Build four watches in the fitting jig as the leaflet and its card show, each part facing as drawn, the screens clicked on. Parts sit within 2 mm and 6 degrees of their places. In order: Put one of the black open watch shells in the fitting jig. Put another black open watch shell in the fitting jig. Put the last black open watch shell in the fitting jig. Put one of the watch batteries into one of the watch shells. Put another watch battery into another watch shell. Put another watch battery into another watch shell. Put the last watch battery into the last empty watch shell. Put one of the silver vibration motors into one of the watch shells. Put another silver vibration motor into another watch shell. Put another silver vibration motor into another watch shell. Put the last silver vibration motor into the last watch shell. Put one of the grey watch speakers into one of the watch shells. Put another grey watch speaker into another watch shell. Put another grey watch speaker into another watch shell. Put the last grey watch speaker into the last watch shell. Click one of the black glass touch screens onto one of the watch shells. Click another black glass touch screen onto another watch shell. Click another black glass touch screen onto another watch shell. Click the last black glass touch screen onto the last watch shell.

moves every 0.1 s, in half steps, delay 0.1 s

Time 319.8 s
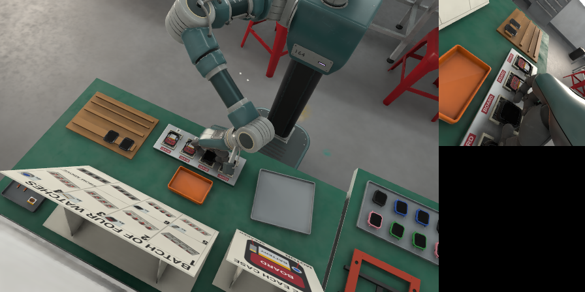C561 R508702352500600500411500547024t516519607i517572608m506544565r490542558l478541552e493624404

Ri499502500m500500506r500497504l500500503
R502494501m500500505r500498504l500500503
R503488503m500500503r500500502
R505480506m500500502r500500502l500500502
R506476508r500500502
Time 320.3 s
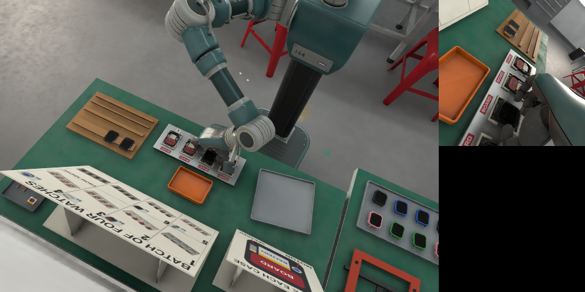C561 R509701352500600500411500547026t516519607i516575608m506543573r490541563l478540557e493623405

R505484506m500500501
R503494503t500500499r500500502l501499501
hold
hold
R486496504t500499500i500501500l500499501
R466494508
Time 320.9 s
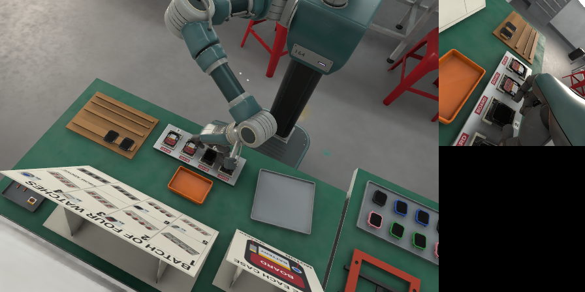C561 R509698353500600500411500547025t516519606i516575608m506543574r490540566l479540559e493621406

R441494513
R424496516
R412498521500498500500
R406498521
R401498522
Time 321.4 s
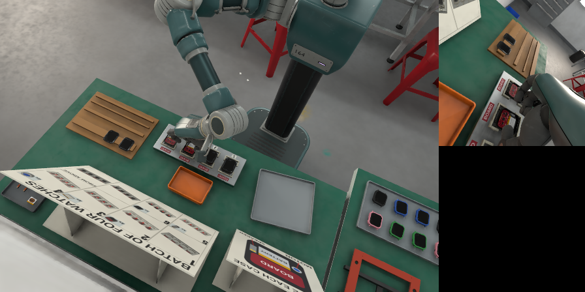C561 R489697357501600500411500546027t517518606i516576608m506543574r490540566l478539560e485621416

R404498520
R403500522499500502500e479504542
R403500522e482504538
R403498522e483510535
R406500521e487510529
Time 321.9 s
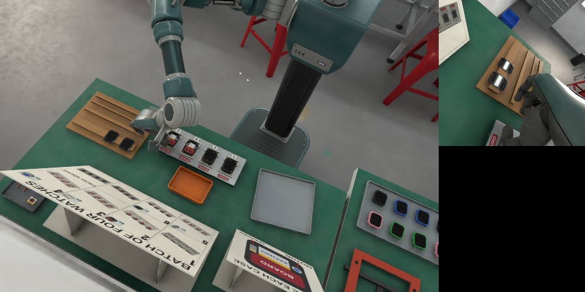C561 R462697362501600500411500546027t517518606i516576608m506543574r490540566l478539560e479622428

R412504519
R424504516
R437510514e490526513
R452516512e488536511
R468516509499498502500
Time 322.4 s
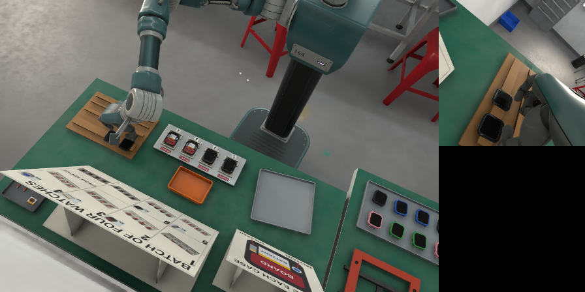C561 R441699367501600500411500546027t517518606i516576608m506543574r490540566l478539560e475626434

R479512506
R491506503
hold
hold
hold
R498506499
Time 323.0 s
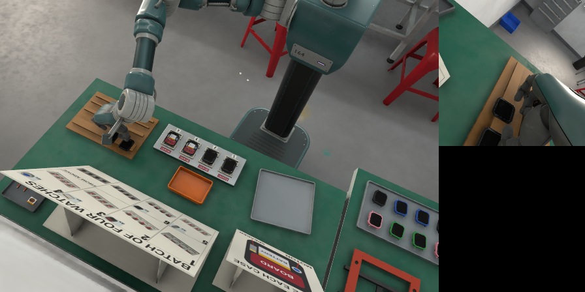C561 R436702368500600500411500545027t517518606i516576608m506543574r490540566l478539560e474630435

R492512498
R493514496
R495512496
R498510499
R502506501
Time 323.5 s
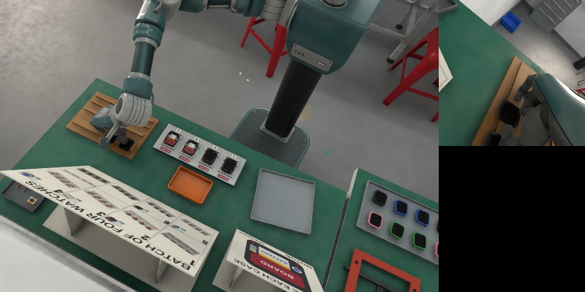C561 R434705367500600500411500545027t517518606i516576608m506543574r490540566l478539560e474632433

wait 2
Rt500502500i500497500
Rt500505500i500495500
hold
R504502501i500496501
hold
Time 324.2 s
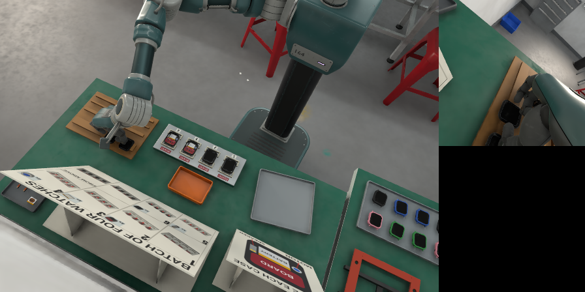C561 R434705367500600500411500545021t516522606i517572607m506543574r490540566l478539560e474632433

hold
Rt500498500i500499500
Rt500501499i500496499m500500498r500500499l501501498
Rt500502499m500500497r500500497
R504498501i500496499m500500497l501500497
R515486500m500500497r500500497l500500498
R530472497i501495499m500500497r500500497l500500498
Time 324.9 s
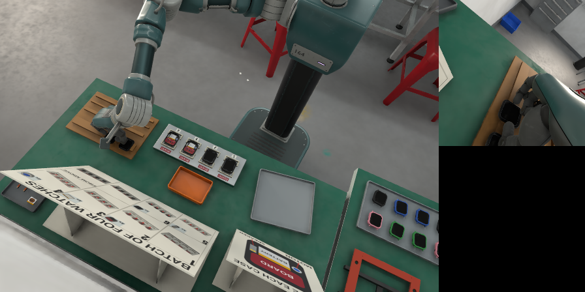C561 R434705367500600500411500545019t517523606i517569607m506543571r490540563l479539557e474632433

R557468493t500502499m500500497r500500497l500500498
R583476490m500500497r500500497l501501498
R596486486
R598494487m500500497r500501498l500501498
R595498485
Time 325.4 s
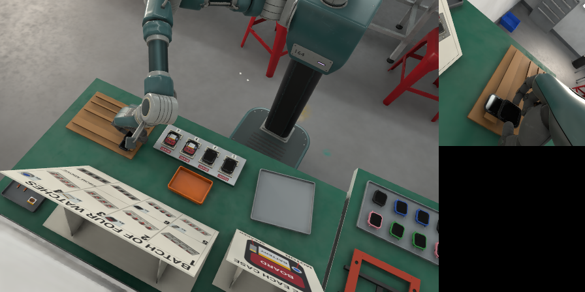C561 R453700364499600500411500545019t517523607i517569608m506544567r490540559l479540554e475628433

R590498488
R585498491m500501499r499501499e513490473
R578498491
R570500490
R564502490
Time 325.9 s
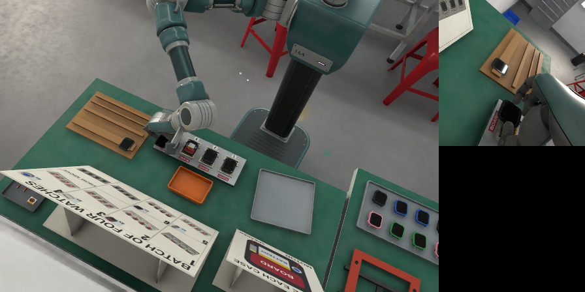C561 R475699361499600500411499545019t517523607i517569608m506544564r490542558l478541553e478626426

R559502493
R552500493
R545502495
R539504495
R533504496
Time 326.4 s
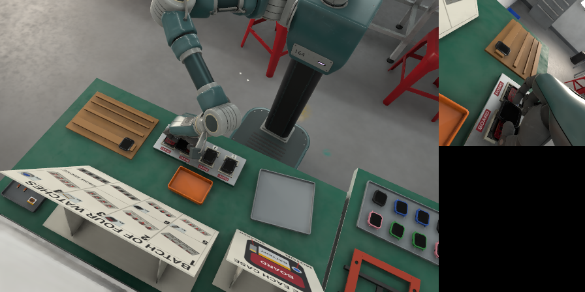C561 R489700359499600500411500545019t517523607i517569608m506544564r490542558l478541553e482626419

R526504498501500498500
R521502498
R515502498
hold
hold
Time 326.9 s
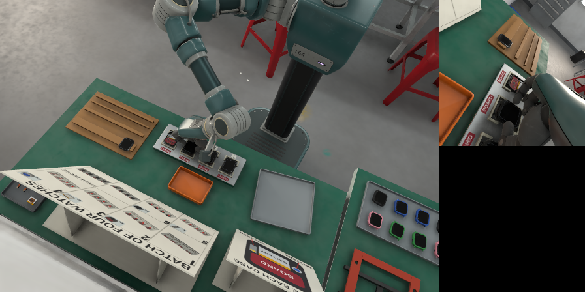C561 R494702359500600500411500545019t517523607i517569608m506544564r490542558l478541553e483626416

R502498501
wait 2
R501498503500498500500
hold
R501500503502498501500
hold
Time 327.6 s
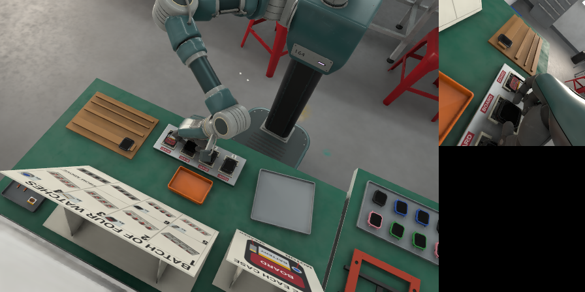C561 R494701359501600500410500544019t517523607i517569608m506544564r490542558l478541553e483626417

hold
R504498501
hold
hold
hold
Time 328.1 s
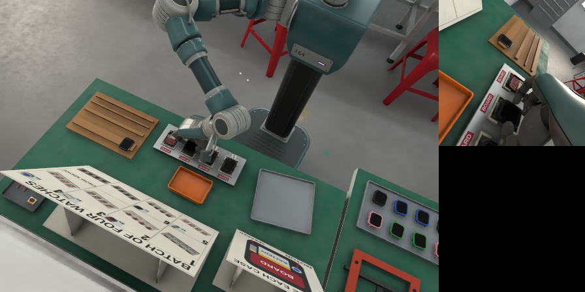C561 R494701359500600501410500544019t517523607i517569608m506544564r490542558l478541553e483626416

R502500501
hold
R502502501
R502504501
hold
R504504501
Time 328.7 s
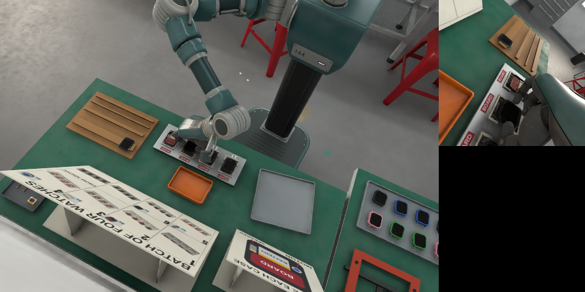C561 R494702359500600501410500544019t517523607i517569608m506544564r490542558l478541553e483627416

R504504501
R504506501
hold
R504508501
hold
R502498501
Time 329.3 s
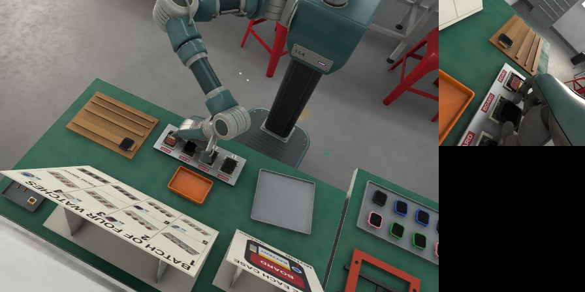C561 R494702359500600501410500544019t517523606i517570607m506544564r490542558l478541553e483627416

hold
hold
hold
hold
Rt498502499r500501500
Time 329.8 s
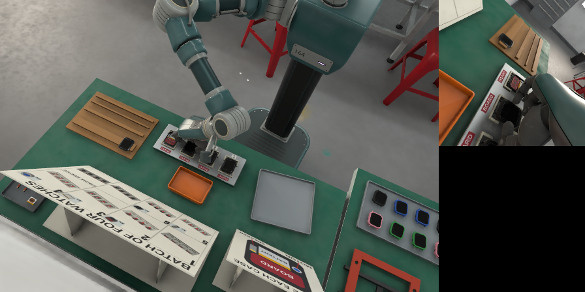C561 R494702359500600501410500544019t517523607i517569607m506544564r490542558l478541553e483627416

Rt499501499i501497499
Rt500501500i500499500r500500499
Rt500499500i500501500r500499500
Rt500498500i499502500
Rt500497500i500503500
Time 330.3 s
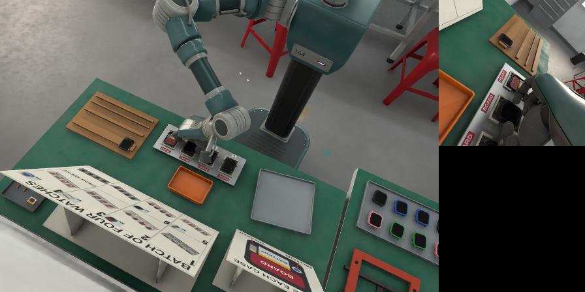C561 R494702359500600501410500544019t517523607i518569608m506544564r490542557l478541553e483627416

Rt499496500i499504500m500499503r500500502l500500502
Rt499498500m500499506r500499504l500499504
Ri499502500m500500506
Rm500500506r500498503l500500503
R504494501r500499503l500500502
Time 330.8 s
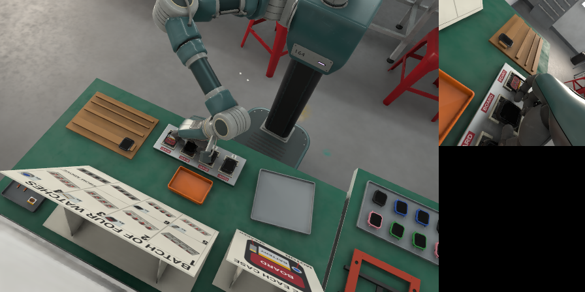C561 R494702359500600501410500544025t516519607i516574608m506543570r490540561l478540556e483627416

R503488503m500500503r500500502
R505478506r500500502l501500501
R506476508r500500502l501500501
R505484506
Rr500501501l500499501
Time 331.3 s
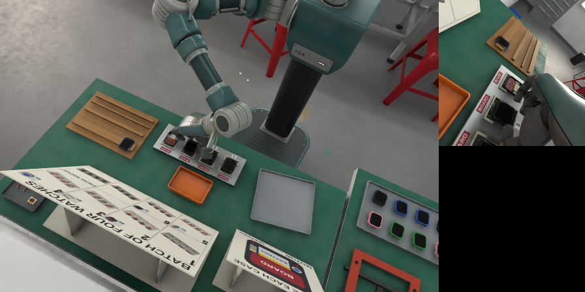C561 R495698360500600501410500544025t516519607i516574608m506544574r490539565l479540558e483625417

Rr500501501
hold
R497500501t500499500i500501500
R484496503
R465494504i500501500
